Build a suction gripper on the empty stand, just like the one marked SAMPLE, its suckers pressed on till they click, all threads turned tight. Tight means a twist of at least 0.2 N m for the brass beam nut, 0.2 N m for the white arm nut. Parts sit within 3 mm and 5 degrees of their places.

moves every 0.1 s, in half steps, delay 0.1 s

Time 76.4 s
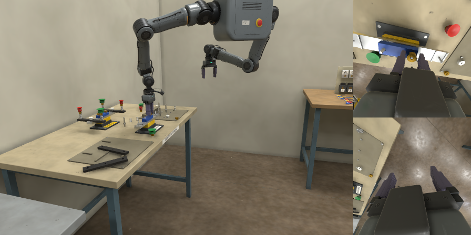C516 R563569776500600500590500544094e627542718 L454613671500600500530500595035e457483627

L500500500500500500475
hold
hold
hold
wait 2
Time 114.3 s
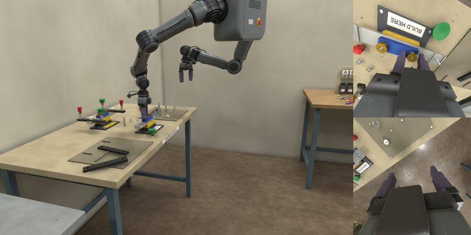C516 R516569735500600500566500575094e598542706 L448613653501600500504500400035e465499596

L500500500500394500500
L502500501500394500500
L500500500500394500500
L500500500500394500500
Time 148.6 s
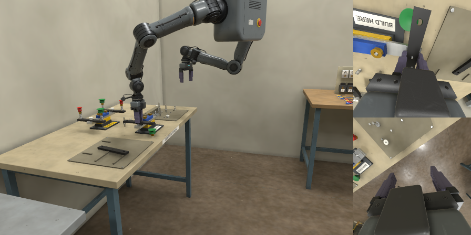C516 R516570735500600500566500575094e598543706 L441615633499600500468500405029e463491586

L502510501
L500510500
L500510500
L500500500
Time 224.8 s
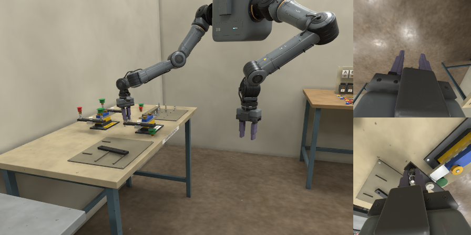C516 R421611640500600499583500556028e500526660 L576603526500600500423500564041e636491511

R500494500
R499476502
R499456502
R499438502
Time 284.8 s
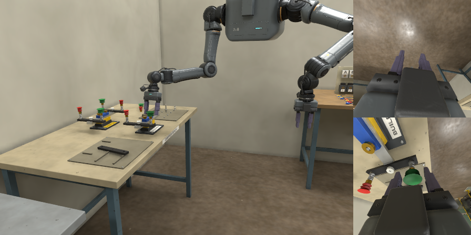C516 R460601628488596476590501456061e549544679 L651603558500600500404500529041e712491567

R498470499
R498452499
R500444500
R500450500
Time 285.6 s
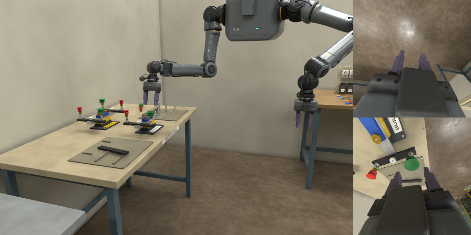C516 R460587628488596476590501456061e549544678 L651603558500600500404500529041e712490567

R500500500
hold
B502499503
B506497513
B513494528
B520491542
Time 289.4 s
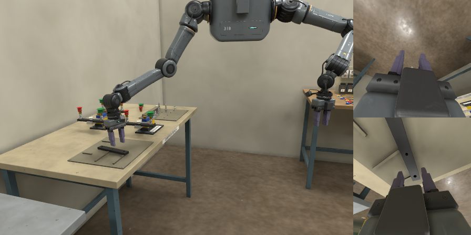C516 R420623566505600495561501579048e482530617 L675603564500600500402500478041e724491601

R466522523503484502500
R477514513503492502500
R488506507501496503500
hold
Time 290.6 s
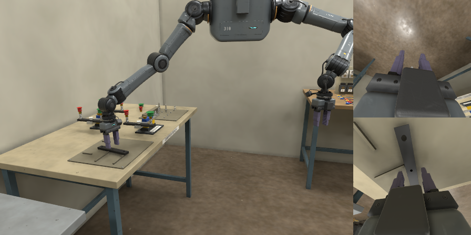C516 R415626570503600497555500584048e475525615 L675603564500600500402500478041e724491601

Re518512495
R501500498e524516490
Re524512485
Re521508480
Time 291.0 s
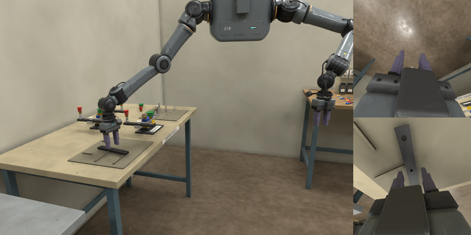C516 R415626570504600497555501584048e480527613 L675603564500600500402500478041e724490601

R500500500500500500500e516502477
Re511496473
Re504490472
Re497484472
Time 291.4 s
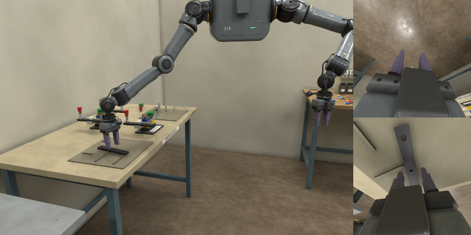C516 R414626570504600497555501584048e482527608 L675603564500600500402500478041e724491601

Re490478472
Re483470472
R499500497e472464477
R498510496e458458491
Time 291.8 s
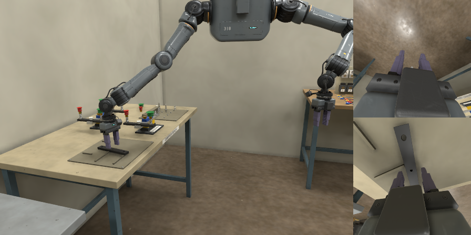C516 R415626570504600497555501584048e478521602 L675603564500600500402500478041e724490601

R495520497502498501500e452466511
R493520500e465482520
R502518504e479494520
R507512504e491500513
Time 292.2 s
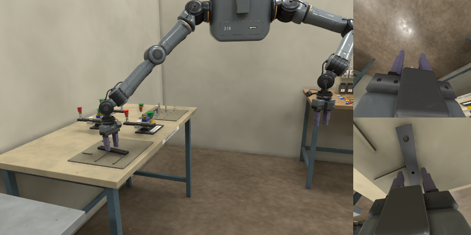C516 R414630569503600498554500584048e471516605 L675603564500600500402500478041e724491601

Re498500506
hold
R498500499500500500468
R500500500e500500500
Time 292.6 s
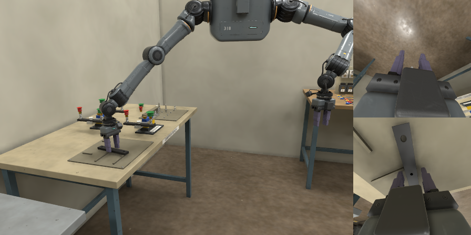C516 R414631570503600498554500584048e471516606 L675603564500600500402500478041e724490601

Re496498499
hold
hold
hold
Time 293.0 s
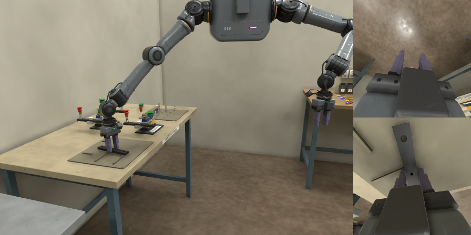C516 R414631570503600498554500584029e470516606 L675603564500600500402500478041e724490601

hold
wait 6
R500490493e517534528
R515482488498498499500e535562552
R533480486498494499500e546564553
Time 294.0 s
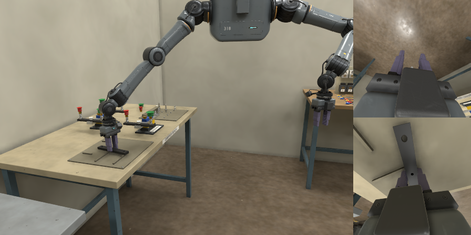C516 R415629569503600498554500584029e474522612 L675603564500600500402500478041e724491601

R561480478500490500500e565566543
R585478466500484500500
R599478460500482500500
R598478457500482500500
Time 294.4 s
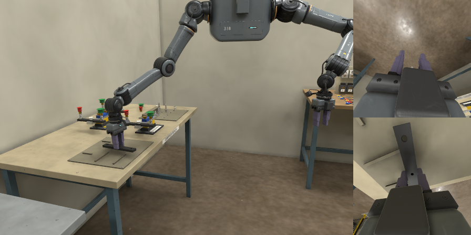C516 R429625563503600498546500589029e490536620 L675603564500600500402500478041e724490601

R598478457500482500500
R598480457500482500500
R598480457500484500500
R595480458502484501500
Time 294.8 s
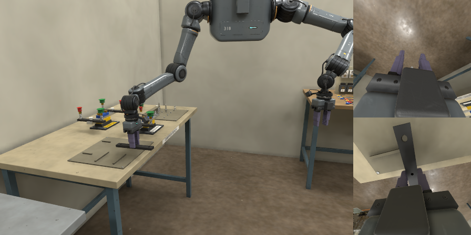C516 R451620553503600498533501594029e504541622 L675603564500600500402500478041e724490601

R595480458502482501500
R598478457500482500500
R598478457500482500500
R595480458500482500500
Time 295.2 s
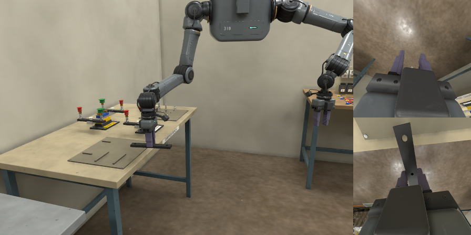C516 R472615544502600499521500598029e513543621 L675603564500600500402500478041e724490601

R595480458500482500500
R597478459500482500500
R597478459500482500500
R597478456500484500500
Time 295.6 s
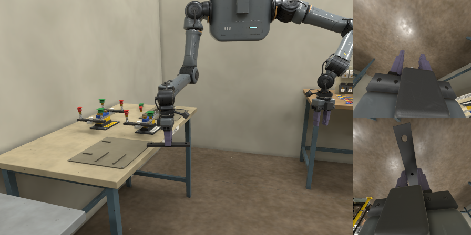C516 R494611534501600500507500600029e518544619 L675603564500600500402500478041e724490601

R597478456500484500500
R595478458500482500500
R594480460500482500500
R589480461500484500500
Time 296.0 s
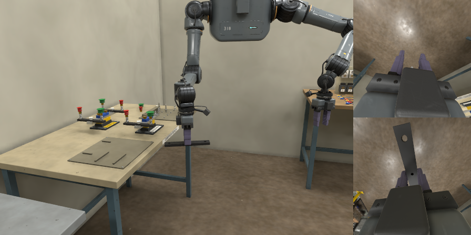C516 R515606525501600500493500600029e523542612 L675603564500600500402500478041e724490601

R574484468500486500500e512488465
R560486475500488500500
R541490482500492500500
R529492486500496500500
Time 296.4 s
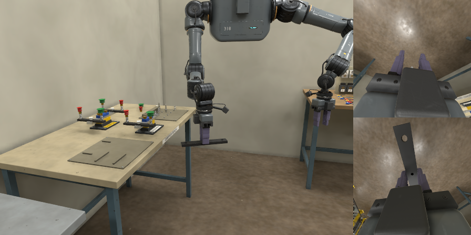C516 R530603518500600500483500599029e526540606 L675603564500600500402500478041e724491601

R513498494500498500500
R504498498
hold
hold
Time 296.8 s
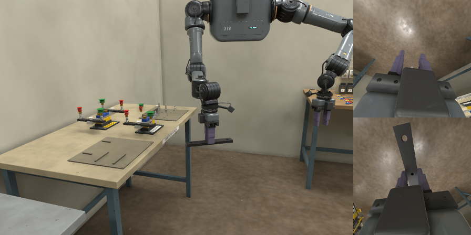C516 R533602517500600500482500598029e526539605 L675603564500600500402500478041e724491601

B499500499
B495500496
B486500489
B476503481
B467507474
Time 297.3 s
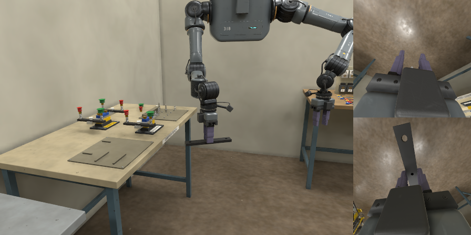C516 R531602521500600500484500599029e526539612 L674603565500600500402500480041e723491603

B459510467
B452510461
B445510457
B439509453
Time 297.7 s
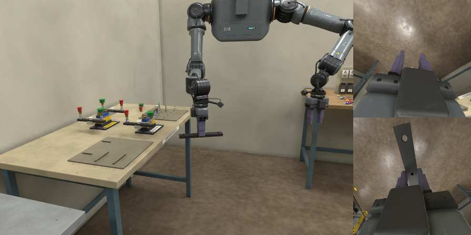C516 R524602547500600500495500600029e529539640 L671603575500600500400500491041e724491608

B436507450
B434505448
B433503448
B434502449
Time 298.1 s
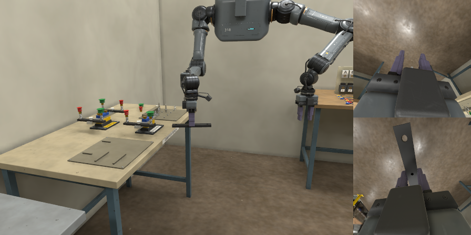C516 R515602587500600500511500599029e534539679 L665603592500600500400500506041e722491616

B437502452
B442503455
B448503459
B454502464
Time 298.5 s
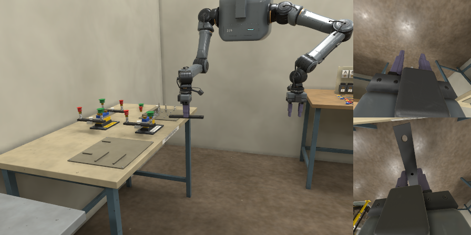C516 R512602626501600500525500597029e544539712 L661603609500600500402500521041e720491624

B462501471
B471500478
B481500485
B491500493
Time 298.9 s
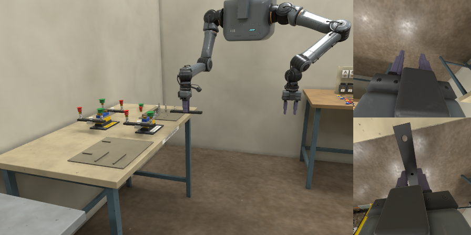C516 R513602648500600500533500594029e550539729 L660603619500600500404500529041e720491628

hold
hold
hold
hold
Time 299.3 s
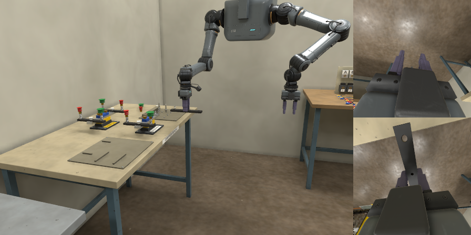C516 R513602649500600500533500594029e550539730 L659603620500600500404500529041e720491628

hold
hold
R490500508
R478502519
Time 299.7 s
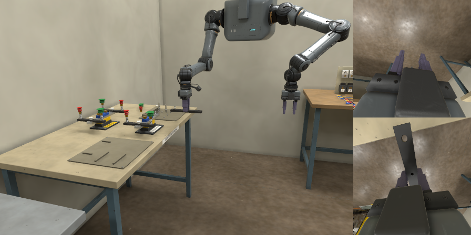C516 R511602651500600500533500594029e550539730 L660603620500600500404500529041e720491628

R457504536
R439504548
R428506558
R423506561
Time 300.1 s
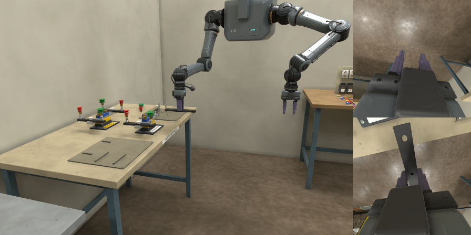C516 R500603660501600500533500594029e548540734 L659603620500600500404500529041e720491629

R419506564
R419506564
R421506565
R422506563
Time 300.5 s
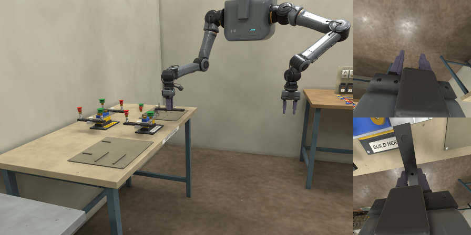C516 R482605675501600500533500594029e542540739 L659603620500600500404500529041e720491629

R424504560
R428504558e457488517
R439504548
R450504539
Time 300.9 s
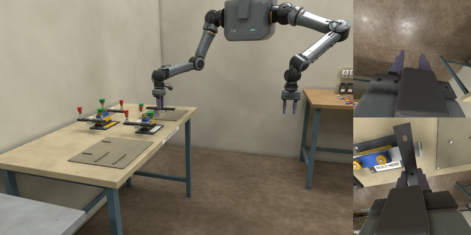C516 R467606687500600500533500594029e534537742 L659603620500600500404500529041e720491628

R468502527
R479500517
R490500508
R496500502
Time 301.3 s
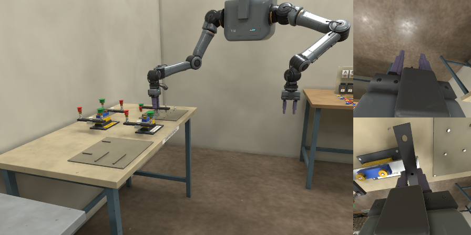C516 R462606692500600500533500594029e530536743 L659603620500600500404500529041e720491628

hold
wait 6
R500502500499498502500
R498506499
R497510501
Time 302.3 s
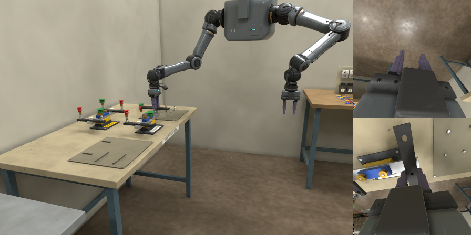C516 R462607692500600500532500595029e530536744 L660603620500600500404500529041e720491628

R497510501
R497510501501500503500
R498510499
R500510500
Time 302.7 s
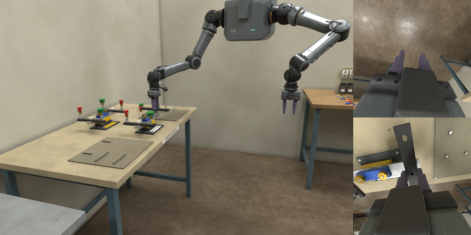C516 R461609692498600500532500595029e529536744 L660603620500600500404500529041e720491629

R500510500
R500512500
R501510498
R500508500
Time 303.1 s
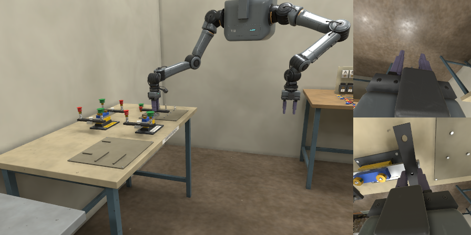C516 R461612692498600500532500595029e529536745 L660603620500600500404500529041e720491629

R500510500
R500512500
R498510499
R498508499
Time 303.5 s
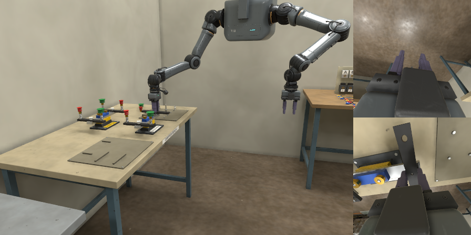C516 R461614691498600500532501595029e528535745 L660603620500600500404500529041e720491629

R500510500
R500510500
R500508500
hold
